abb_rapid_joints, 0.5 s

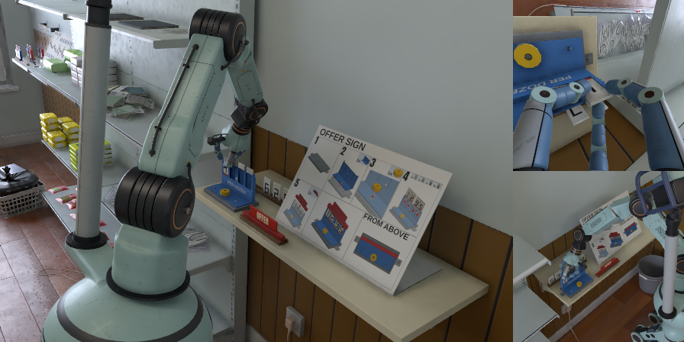R joints -33 27 100 43 32 -59, 415 409 966, 3 54 -84, 53 71 47, 23, tips 0 -19 146, 17 9 146, -17 10 146. Torso joints 263. Base. Camera -404 -780 1527, 57 72 -38, 79 -61 3
MoveAbsJ [-33.1,27.2,100.4,42.6,32.5,-59.4], vmax, fine, tool0;
g_MoveTo 22.6;
Set_thumb [0.0,-19.1,146.3];
Set_index [16.6,9.3,146.3];
Set_middle [-17.1,9.7,146.4];
Set_torso [263.5];
Set_base [0.0,0.0,0.0];

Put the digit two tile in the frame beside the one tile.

MoveAbsJ [-30.9,23.6,99.2,34.9,37.8,-53.1], vmax, fine, tool0;
g_MoveTo 23.0;
Set_thumb [0.0,-19.1,146.0];
Set_index [16.7,9.5,146.4];
Set_middle [-17.2,9.9,147.1];
Set_base [-0.1,0.0,0.0];
